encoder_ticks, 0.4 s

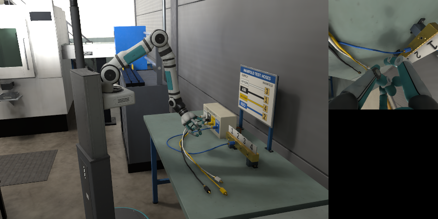R joints 24 50 121 56 -41 -10, 475 -333 121, 21 -69 -69, 22 -65 72, 39, tips 0 28 100, 15 -5 146, 16 21 108, -16 22 108, -16 -5 147. Torso joints 907. Base. Camera -529 -1546 776, 50 81 -30, 84 -53 -2
2319,2621,3429,2683,1578,1930,39,0,28,100,15,-5,146,16,21,108,-16,22,108,-16,-5,147,907,0,0,2048

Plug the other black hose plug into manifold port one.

2448,2632,3406,2657,1575,1923,38,0,28,100,16,-6,146,16,21,109,-16,22,108,-16,-5,146,907,0,0,2048
